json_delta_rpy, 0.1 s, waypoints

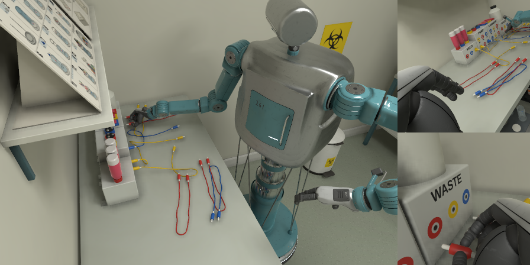R 390 -665 26, 72 -19 -67, -25 -97 0, 2, tips 18 34 107, 18 57 108, 6 44 64. L 292 327 250, -18 -34 -92, -64 75 -15, 96, tips 15 12 123, 21 -106 124, 4 -106 125. Base. Camera 920 491 978, -51 -58 -64, -75 66 0

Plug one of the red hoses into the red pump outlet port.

{"right": {"position": {"x": 0.1, "y": -0.1, "z": -0.1}, "rotation": {"roll": 0.0, "pitch": 0.0, "yaw": 0.4}, "grip": 0.00, "thumb": {"thumb_x": 0.2, "thumb_y": 5.1, "thumb_z": -2.2}, "index": {"index_x": 1.0, "index_y": -6.0, "index_z": -3.2}, "middle": {"middle_x": 0.0, "middle_y": 0.0, "middle_z": -1.1}}, "left": {"position": {"x": 0.2, "y": -0.2, "z": 0.0}, "rotation": {"roll": 0.3, "pitch": -0.1, "yaw": 0.3}}, "base": {"forward": -0.2, "left": -0.4, "turn_left": 0.0}}
